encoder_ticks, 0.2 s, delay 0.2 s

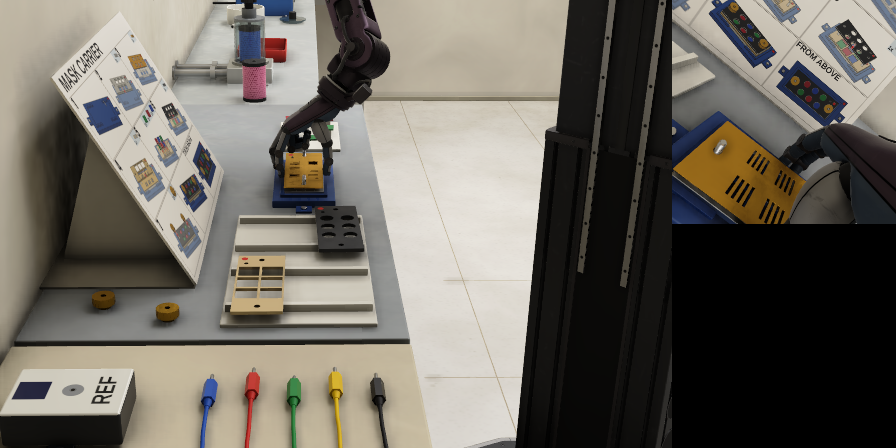R joints 20 80 -90 118 -10 -61 139, 259 -372 30, 4 7 -100, 71 -71 -2, 56, tips 13 5 105, 20 74 105, 5 72 106, -9 34 53, -18 33 48. Torso joints 833. Base. Camera 1250 627 522, -67 -63 -38, -69 73 1
2272,2960,1028,3395,1931,1355,3631,56,13,5,105,20,74,105,5,72,106,-9,34,53,-18,33,48,833,0,0,2048

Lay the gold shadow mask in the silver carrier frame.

2268,2950,1028,3381,1927,1359,3636,61,13,1,104,20,78,105,6,76,105,-9,34,53,-17,34,48,833,0,0,2048
